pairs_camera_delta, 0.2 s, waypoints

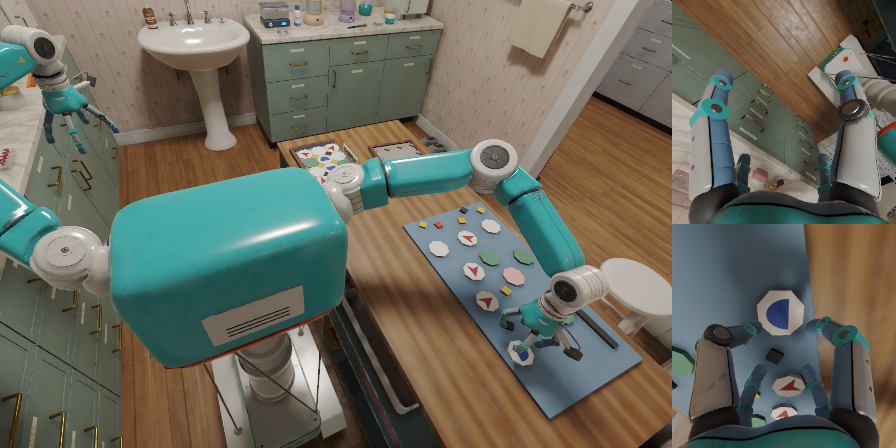R 440 261 757, -8 68 73, -82 -46 34, 65, tips 0 -39 123, 39 0 123, 0 39 123, -39 0 123. L -659 -234 833, -6 68 73, 91 -27 32, 126, tips 0 73 123, 73 0 123, 0 -73 123, -73 0 123. Base. Camera 768, 6 -67 -74

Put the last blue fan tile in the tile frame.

R: position x=+5 y=+22 z=-6 rotation rx=-0.2 ry=+0.2 rz=-0.2 thumb thumb_x=+0 thumb_y=+0 thumb_z=+0 index index_x=+0 index_y=+0 index_z=+0 ring ring_x=+0 ring_y=+0 ring_z=+0 | L: position x=+0 y=+0 z=+0 rotation rx=+0.1 ry=+0.0 rz=+0.0 | base forward=+0 left=+0 turn_left=+0.0
